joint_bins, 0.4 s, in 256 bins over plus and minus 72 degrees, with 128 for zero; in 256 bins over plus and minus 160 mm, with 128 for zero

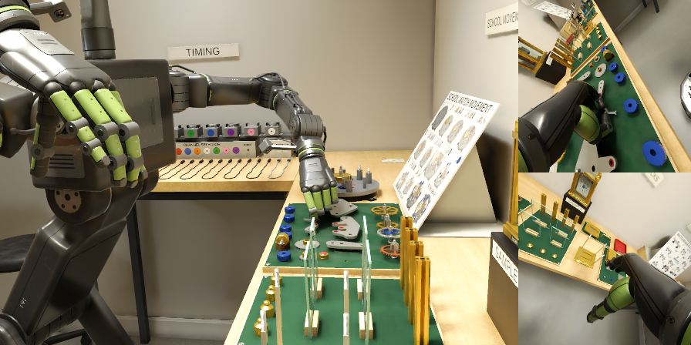R joints -16 79 58 115 86 -97 16, 350 -458 254, 0 0 -100, 100 0 0, 96, tips 15 -12 123, 21 106 124, 4 106 125, -13 107 122, -28 104 102. L joints 84 61 -103 117 86 -35 -20, 421 153 6, 12 -1 -99, -32 95 -5, 2, tips 18 -34 107, 18 -60 107, 7 -44 74, -10 -40 66, -21 -39 60. Torso joints 429. Base. Camera 683 -835 344, -36 91 -21, 93 35 -5

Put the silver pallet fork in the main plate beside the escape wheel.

128 128 128 128 128 128 128 255 128 128 128 128 128 128 128 128 128 128 128 128 128 128 128 128 128 128 128 128 128 128 0 128 124 128 128 132 129 128 128 128 128 128 128 128 128 128 128 128 128 128
